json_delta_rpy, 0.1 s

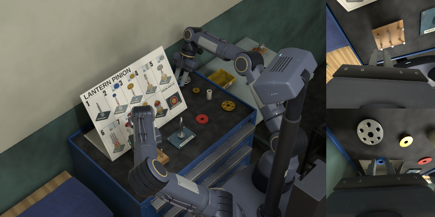R 643 -209 51, -6 47 -88, -99 -12 0, 27. L 407 200 96, -1 -1 -100, -38 -93 1, 16. Base. Camera -466 896 1504, 52 -47 -72, -69 -72 -3

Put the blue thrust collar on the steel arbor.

{"right": {"position": {"x": -16.7, "y": -2.5, "z": 10.9}, "rotation": {"roll": 0.0, "pitch": -0.1, "yaw": 3.5}, "grip": 0.01}, "left": {"position": {"x": -0.3, "y": 0.0, "z": 0.1}}}
